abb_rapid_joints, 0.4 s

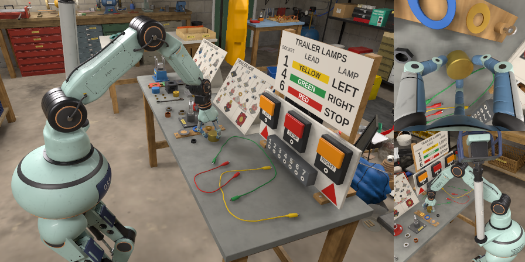R joints -36 44 93 -25 24 52, 487 340 852, 26 6 -96, 96 8 27, 56, tips 0 -35 146, 31 19 147, -31 19 147. Torso joints 288. Base. Camera 430 -835 1545, -2 87 -50, 100 2 1
MoveAbsJ [-36.1,44.1,93.2,-24.7,24.4,52.0], vmax, fine, tool0;
g_MoveTo 55.6;
Set_thumb [0.0,-34.6,146.4];
Set_index [31.1,18.7,146.6];
Set_middle [-31.4,18.6,146.9];
Set_torso [288.2];
Set_base [0.0,0.0,0.0];

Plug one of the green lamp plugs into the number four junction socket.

MoveAbsJ [-36.4,40.5,93.6,-22.3,27.4,49.5], vmax, fine, tool0;
g_MoveTo 68.3;
Set_thumb [0.0,-42.8,146.3];
Set_index [36.0,21.2,146.6];
Set_middle [-36.3,21.1,146.9];
Set_base [-0.1,0.0,0.0];
